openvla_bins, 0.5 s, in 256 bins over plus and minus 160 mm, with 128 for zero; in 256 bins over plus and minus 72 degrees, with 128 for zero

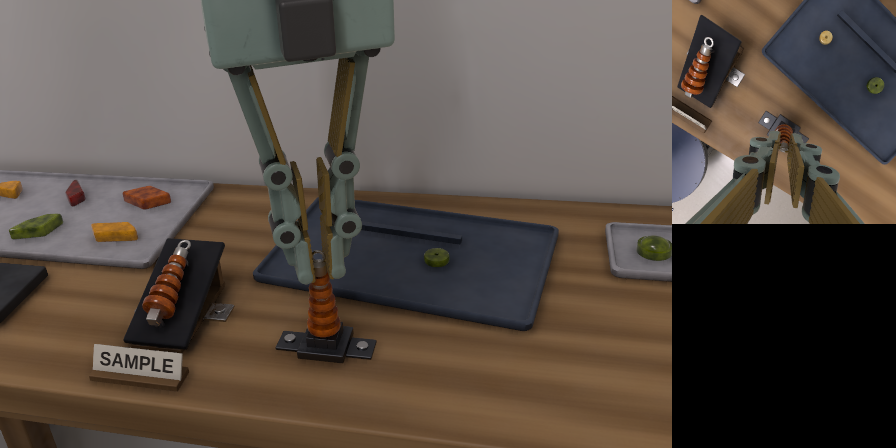R -15 18 579, 7 86 50, 98 -16 14, 11. Camera 1256, -7 -86 -50

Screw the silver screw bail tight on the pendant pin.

128 128 128 133 196 168 11
